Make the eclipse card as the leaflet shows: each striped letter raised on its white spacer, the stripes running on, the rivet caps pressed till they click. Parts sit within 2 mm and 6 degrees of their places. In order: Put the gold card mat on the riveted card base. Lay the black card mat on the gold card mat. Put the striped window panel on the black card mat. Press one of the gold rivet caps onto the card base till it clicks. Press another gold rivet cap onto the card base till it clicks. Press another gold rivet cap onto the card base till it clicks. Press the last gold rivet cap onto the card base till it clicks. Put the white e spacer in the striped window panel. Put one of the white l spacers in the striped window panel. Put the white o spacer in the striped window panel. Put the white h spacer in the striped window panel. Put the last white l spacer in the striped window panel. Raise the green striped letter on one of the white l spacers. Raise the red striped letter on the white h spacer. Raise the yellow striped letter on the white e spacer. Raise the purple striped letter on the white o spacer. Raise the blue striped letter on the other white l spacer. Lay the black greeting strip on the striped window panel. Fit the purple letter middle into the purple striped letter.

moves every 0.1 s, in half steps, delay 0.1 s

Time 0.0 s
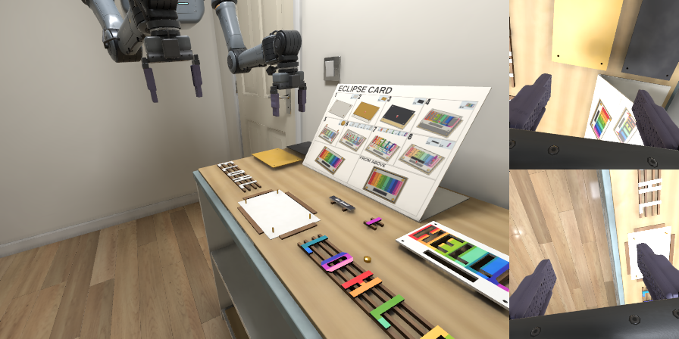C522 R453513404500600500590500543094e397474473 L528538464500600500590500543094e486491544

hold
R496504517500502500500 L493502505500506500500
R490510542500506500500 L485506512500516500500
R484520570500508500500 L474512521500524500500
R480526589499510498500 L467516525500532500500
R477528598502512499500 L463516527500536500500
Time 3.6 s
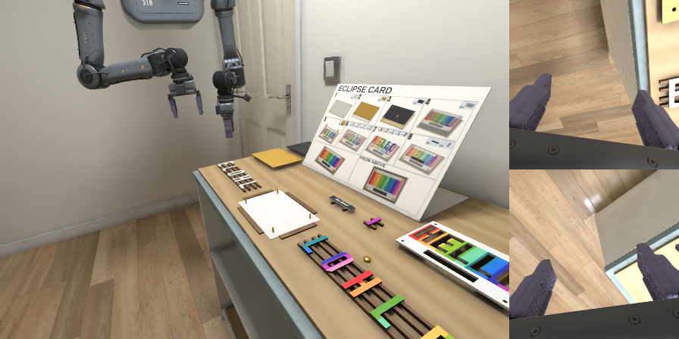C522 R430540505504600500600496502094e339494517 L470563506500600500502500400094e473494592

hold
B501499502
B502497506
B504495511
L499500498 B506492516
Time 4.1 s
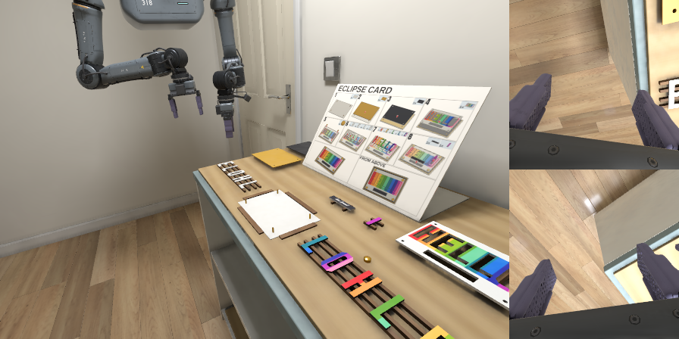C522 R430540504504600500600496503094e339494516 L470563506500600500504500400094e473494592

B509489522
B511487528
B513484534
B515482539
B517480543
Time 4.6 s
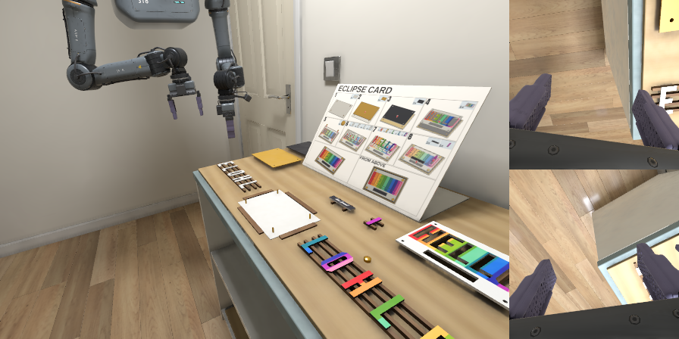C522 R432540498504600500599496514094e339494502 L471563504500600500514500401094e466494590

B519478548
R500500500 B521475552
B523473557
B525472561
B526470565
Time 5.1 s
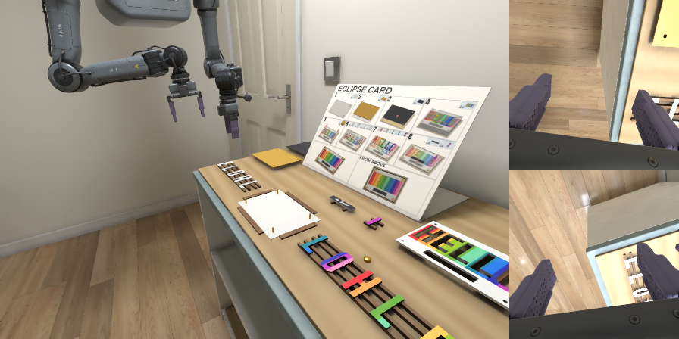C522 R435540487504600501594496533094e344494473 L473563500500600500533500406094e451494583

B527469568
B529467571
B531466574
L502500499 B532465577
B532464579
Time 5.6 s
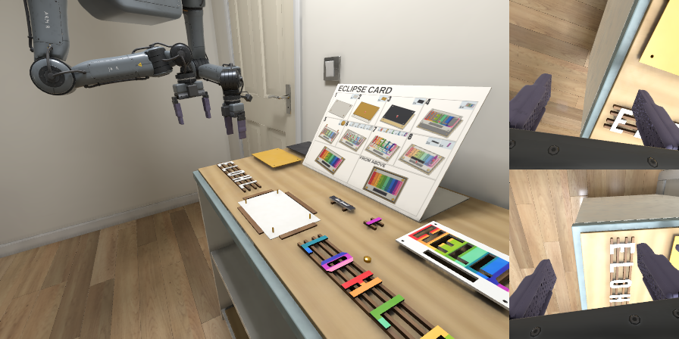C522 R446540472504600502580496560094e365494428 L478563496500600500560500420094e431494567

B533463581
B534463583
B535462584
B535462584
B535462584
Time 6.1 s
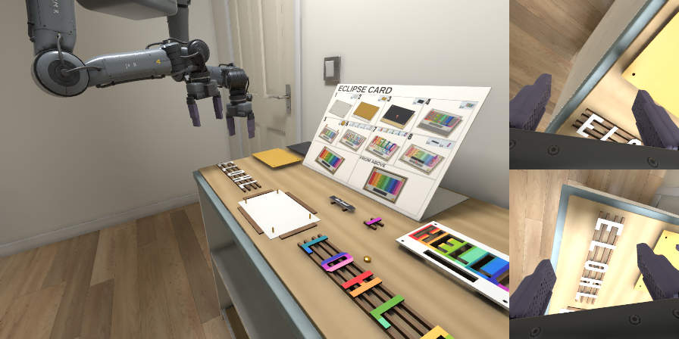C522 R461540460503600503557496582094e398494394 L485563493500600500582500443094e417494546

B535462585
B534462585
B534462583
B534462582
B534463581
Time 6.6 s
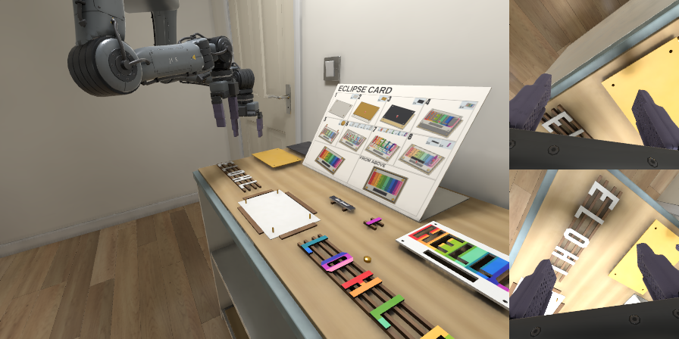C522 R480540454502600504528496596094e441494370 L491563493500600500596500472094e411494521

B532464579
B531465577
B530466575
B530467572
B528469568
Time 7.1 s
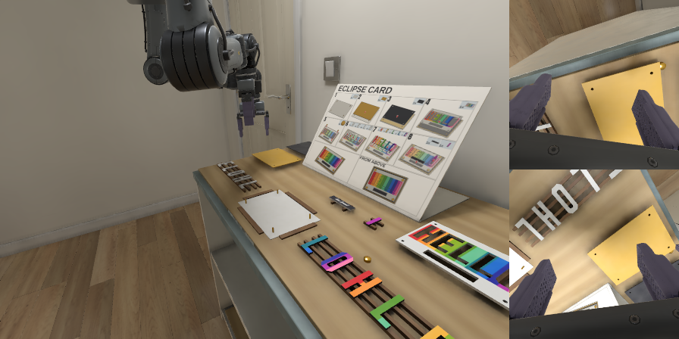C522 R498540454500600504499496600094e485494363 L497563494500600500600500501094e412494498

B526471565
B524472561
B523473557
B521475553
B519478548
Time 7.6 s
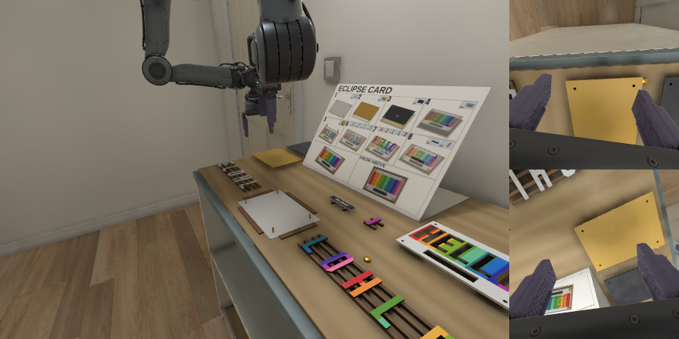C522 R511540457500600504476496597094e519494365 L502563496500600500597500524094e417494481

B517480543
B515482539
B513484534
B511486528
B509489523
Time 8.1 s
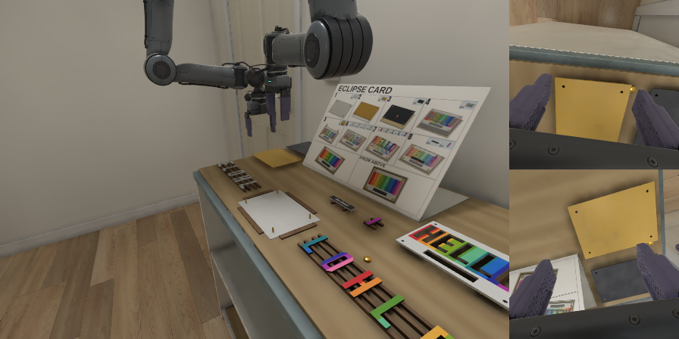C522 R519540461499600504463496593094e540494371 L504563498500600500593500537094e423494471

B507492517
B505495511
B502497506
hold
hold
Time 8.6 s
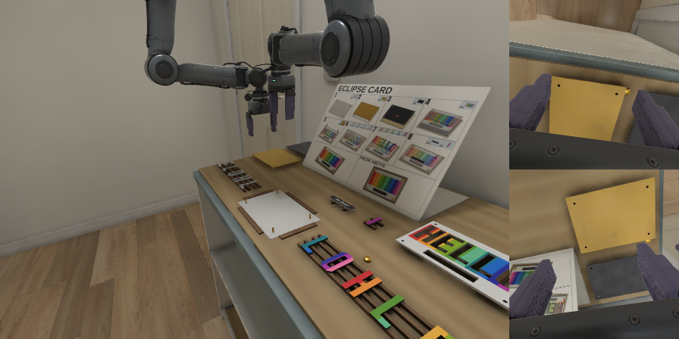C522 R521540462499600504459496591094e545494373 L505563499500600500591500541094e424494468

hold
hold
hold
R500524500 L497522499500498500500
R500552500 L497542499
R498576501500498500500 L496546501500498500500
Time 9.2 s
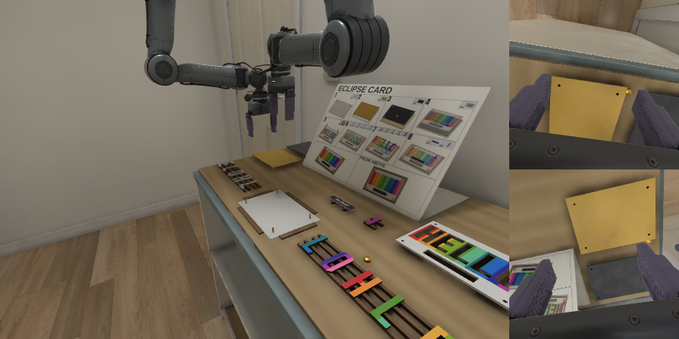C522 R521543462499600504459496591094e544494372 L504566498500600500591500542094e423494473

R501588502 L500538500
R502594499500498500500 L499522498
R500592500
R500572500 L500500500
R500548500
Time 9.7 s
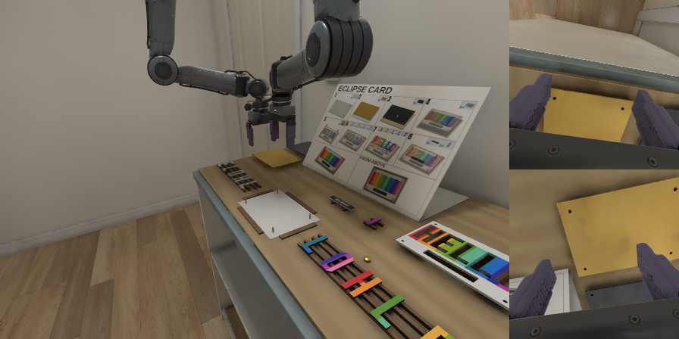C522 R521566462498600503458496591094e537495373 L504573498500600500591500542094e422494477

R502524499
R500508500
hold
hold
R500516504 L501518497
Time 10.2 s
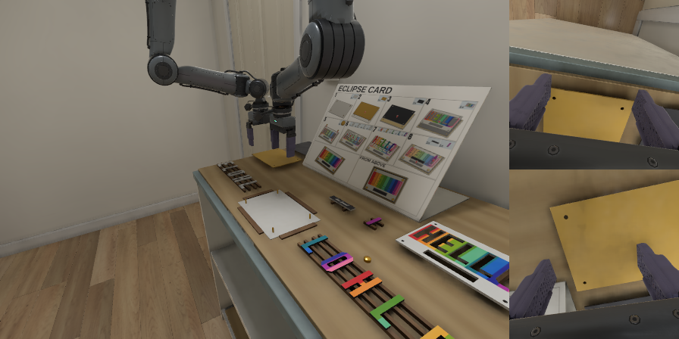C522 R521572462498600504458496591094e536495373 L504573499500600500591500542094e423494477

R496534508500498500500 L500534496
R497536510 L499536496
R498530507 L500532496
R499516503 L502520495
R497504503 L503504497
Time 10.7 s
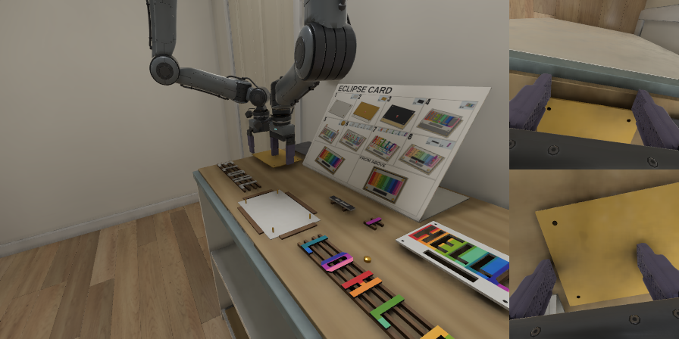C522 R520580464498600504457496590094e533495377 L504581497500600500591500542094e423494483

R498500505 L502500493
R497498503 L501496491
R496482491 L501482480
R494468472503500501500 L499470462
R492474439 L497476429
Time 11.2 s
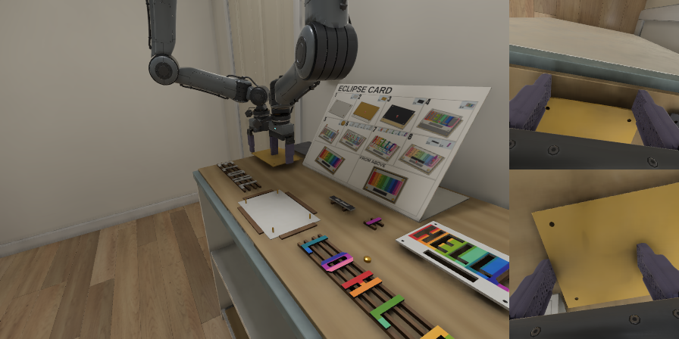C522 R520577461499600503457496590094e535495374 L504577494499600501590500543094e422493481

R490488410 L495490401
R487496396 L494498387
R487498396 L492498388
R487496398e533460422 L492496388
R487496396e536456426 L494496387
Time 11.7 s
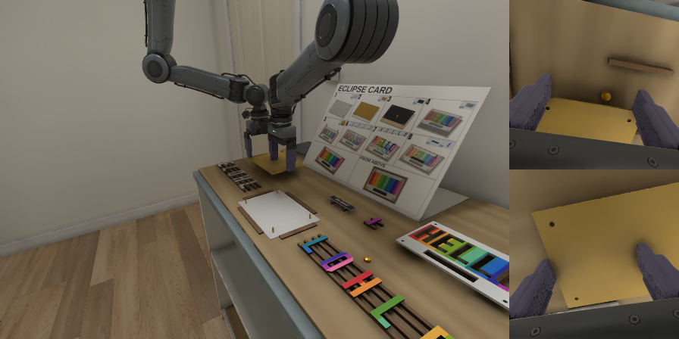C522 R517575433498600504457496590094e541486351 L502576466499600501590500543094e419492485

R488496395 L496496386
R487496396 L494496387497500499500
R487496396 L491496386
R487496396 L493496385
R487496396 L494496387
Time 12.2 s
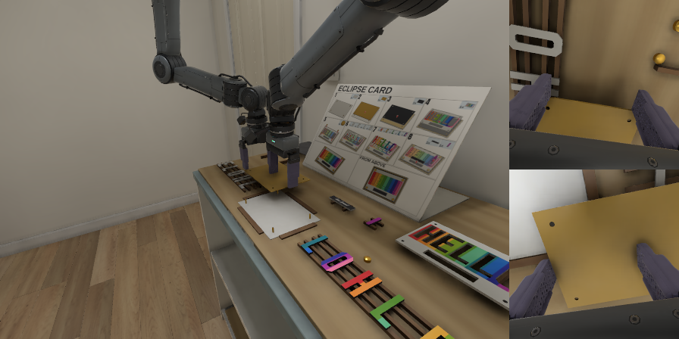C522 R515575404498600504457496590094e549472334 L499576437500600501590500543094e429494487

R487496398e529450459 L494494387
R487496398 L494494387
R489496402 L496496393
R489496421 L497496412
R490498446 L498496437
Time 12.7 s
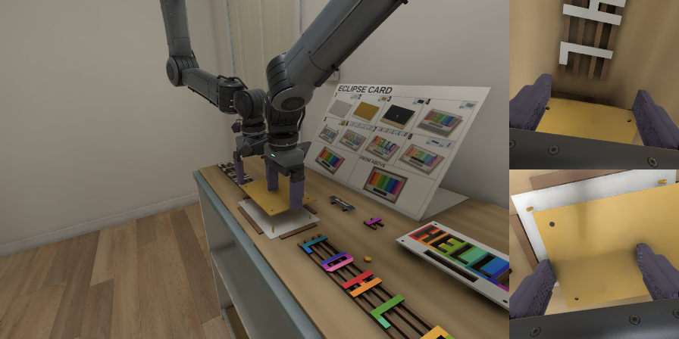C522 R512574377499600504457496590094e555460325 L497575410500600501590500543094e441497477

R493498475 L500496466
hold
hold
hold
hold
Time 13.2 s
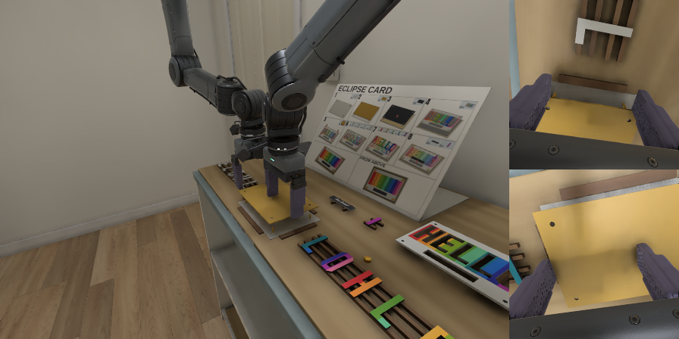C522 R512574373499600504457496590094e556458324 L496575406500600501591500542094e443497474

R498516505 L502514493
R498532505 L502528493
R498528505 L502526495
R498518505 L504516494
hold
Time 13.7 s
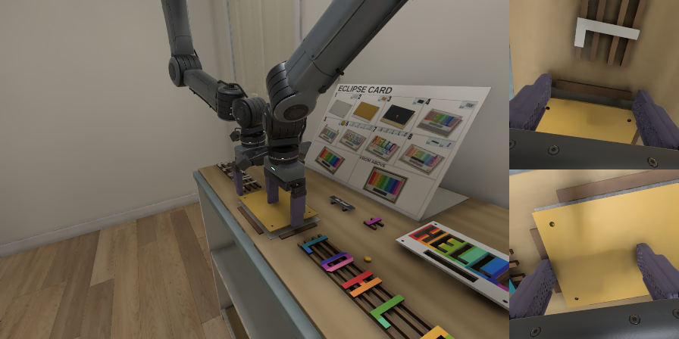C522 R512579373499600504457496590094e554460325 L496580406500600501590500543094e443497473

hold
hold
R498504505 L504502494
R498508505 L504508494
R498510505 L504508494
R500508504 L503508497
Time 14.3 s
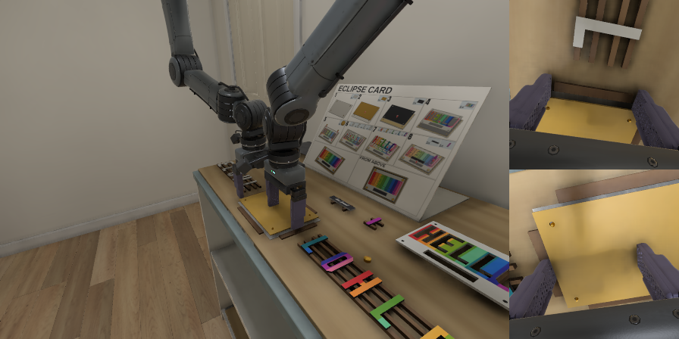C522 R512581373499600503457496590094e553462325 L496582406499600501590500543094e444497472

R502504499 L500504500
R503498497 L498494507
R504476500 L499474513
R502454516 L500456523
R503460554501500497500 L503464552
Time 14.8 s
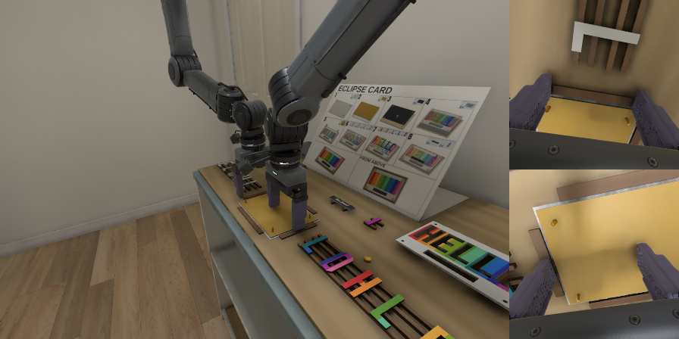C522 R513578373498600504457495590094e555459324 L496579408500600500590500543094e441497476

R505480592e489534523 L501482589
R504494614501500497500 L500494609
R505498611501500497500 L501498606
R506498607501500497500 L500500603
R507498609503500497500 L501500606
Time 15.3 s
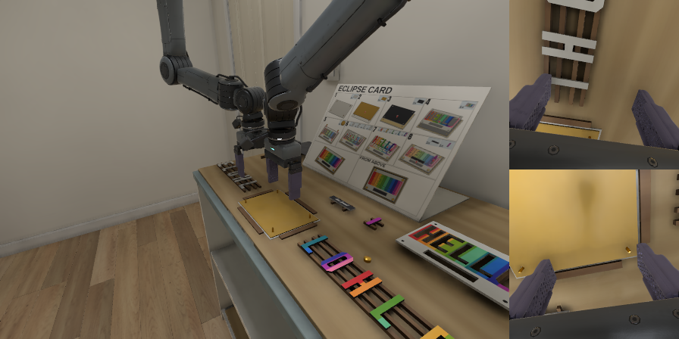C522 R514574396500600505457495590094e551468331 L497575429500600500590500543094e430495486

R507498610503500497500 L504498607
R506498607500500496500 L503498604
R506498607e488554575 L503498604
R505498609501500497500 L501500606e464490477
R507498609503500497500 L503500606
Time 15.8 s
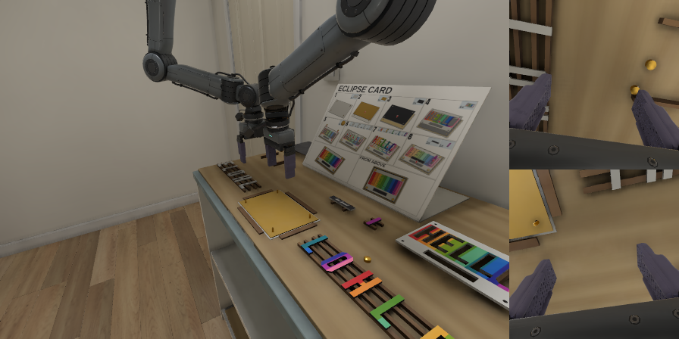C522 R515574426503600506457496590094e544484348 L497574458500600499590500543094e417491488

R505498609503500497500 L503498604
R508498608 L508498606
R513498608501500497500 L512498607
R528498603501500497500 L526498599
R545498596501500497500 L543498591
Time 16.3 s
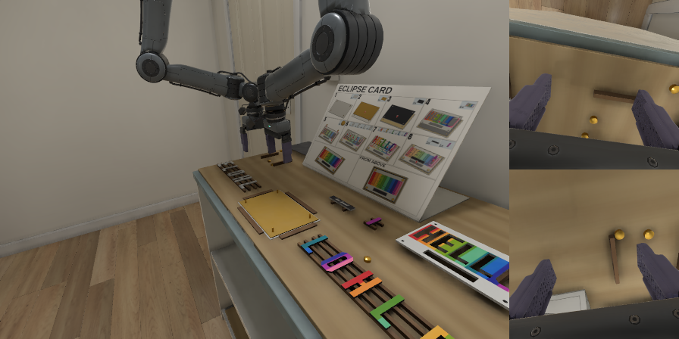C522 R518573459506599508457495590094e539495375 L499574490500600499590500543094e418492478

R565498582 L566498580
R578498571 L580500566
R590498558 L591500554
R597498549 L593498548
R597500543 L595498543
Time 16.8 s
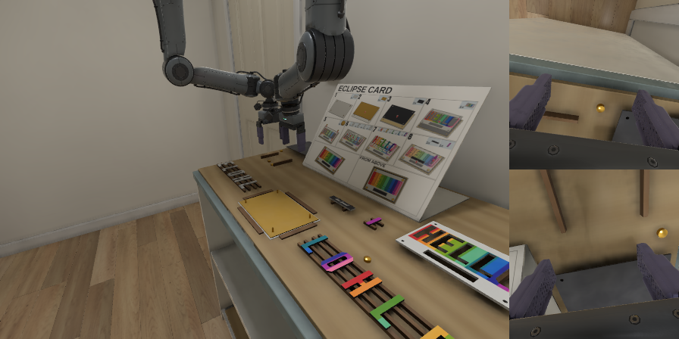C522 R539573479507599508457496590094e536497389 L520574509500600499590500543094e442496484

R594502540 L591502538
R578504526 L576504525
R557504511 L553504510
R527504498 L525504499
R508502499
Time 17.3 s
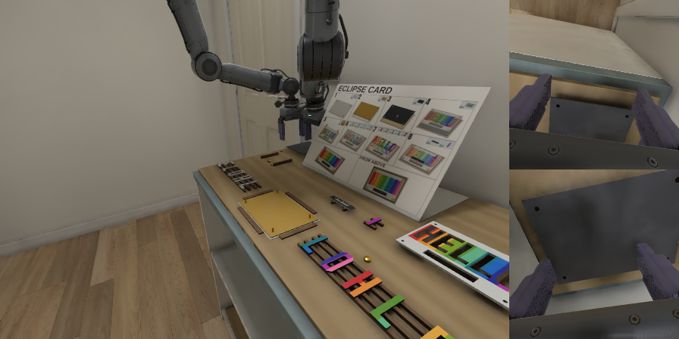C522 R559574486507599508457495590094e537497396 L540575516500600500590500543094e459494492

hold
hold
R505510492501500497500 L504512492
R507522485 L506524487
R504528483 L507528489
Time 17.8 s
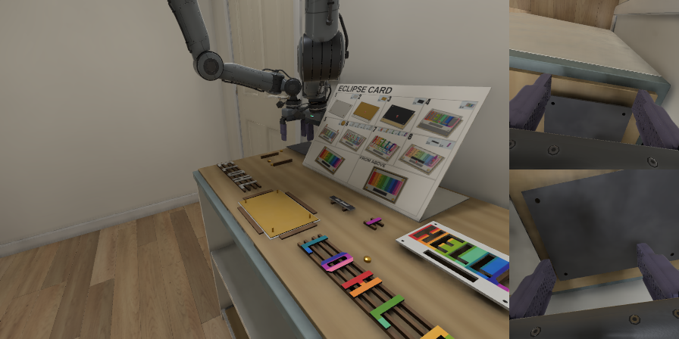C522 R560575485508599509457495590094e537497395 L540577515500600500590500543094e460493493

R502526493 L504524494
R500516500 L503514497
R498504505 L502504493
R498500505 L502500493
R496498508 L500498496
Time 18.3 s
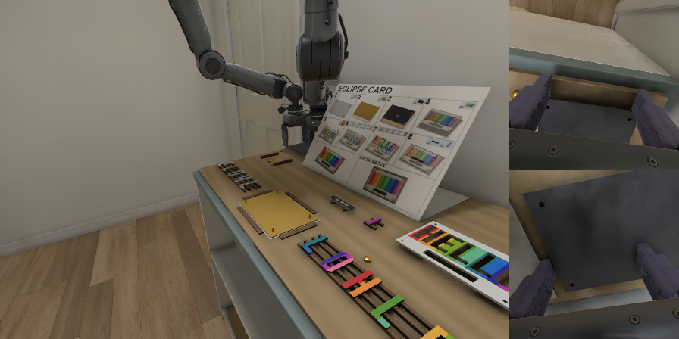C522 R561580484508599509457495590094e536497396 L541581513500600500590500543094e461493494

R487488511 L492488501
R471478513 L475480503
R444482498 L448484487
R419490477 L425492466499502498500e417516461
R402494462 L410496453
